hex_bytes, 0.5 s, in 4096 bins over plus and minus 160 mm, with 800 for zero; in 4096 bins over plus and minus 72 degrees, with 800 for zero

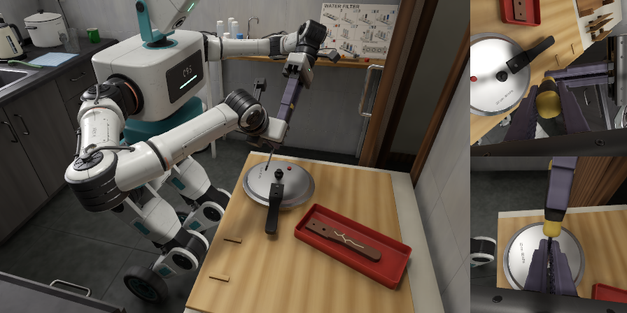R 96 489 724, 35 73 58, 86 0 -51, 5. L 125 438 772, -35 72 -60, -37 -69 -62, 29. Base. Camera 686, -2 59 81, 100 3 0

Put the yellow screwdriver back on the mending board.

800800800800800800FFD7FF7FA8078058027FB90D800800800
